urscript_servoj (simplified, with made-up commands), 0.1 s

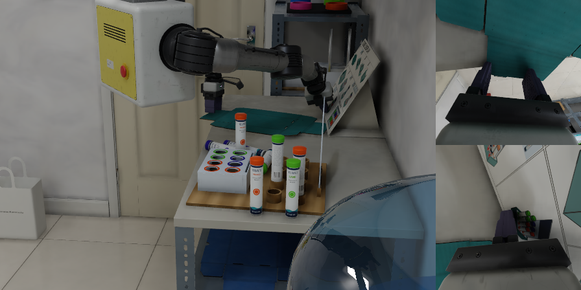R joints 79 -7 -110 33 77 -41 8, 747 45 894, 55 15 -82, 62 -73 28, 0. L joints 79 61 -105 115 80 -69 2, 414 303 879, -8 -7 -99, -78 -61 11, 61. Torso joints 363. Base. Camera -741 -1607 1528, 49 80 -34, 85 -53 0
right: servoj([1.3784, -0.1222, -1.9194, 0.5789, 1.3526, -0.7154, 0.1476])
right: rq_move(255)
left: servoj([1.3748, 1.0731, -1.8403, 1.9991, 1.4046, -1.1971, 0.0411])
left: rq_move(91)
set_torso([0.363])
set_base([0.000, 0.000, 0.0000])

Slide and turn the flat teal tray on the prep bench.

right: servoj([1.3711, -0.1292, -1.9123, 0.5307, 1.3585, -0.6967, 0.1013])
left: servoj([1.3595, 1.0565, -1.8453, 2.0192, 1.3906, -1.1913, 0.0774])
left: rq_move(93)
set_torso([0.362])
